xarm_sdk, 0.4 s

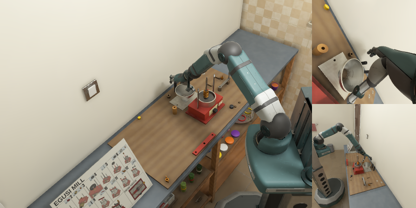R 417 -557 139, -18 -29 -94, 84 -54 0, 96, tips 15 -30 112, 21 124 112, 4 124 114. Base. Camera 426 804 1378, 8 -70 -71, -100 -4 -8
arm.set_servo_cartesian([417.0, -557.3, 138.8, -179.9, 19.9, 57.5])
arm.set_gripper_position(850)
arm.move_thumb(15.4, -30.4, 112.0)
arm.move_index(21.3, 123.6, 112.4)
arm.move_middle(3.8, 124.0, 113.7)
base.move(0.0, 0.0, 0.0)

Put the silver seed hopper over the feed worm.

arm.set_servo_cartesian([409.4, -570.1, 104.2, -179.9, 20.1, 56.4])
arm.move_thumb(14.7, -30.2, 112.1)
arm.move_index(21.3, 123.4, 113.0)
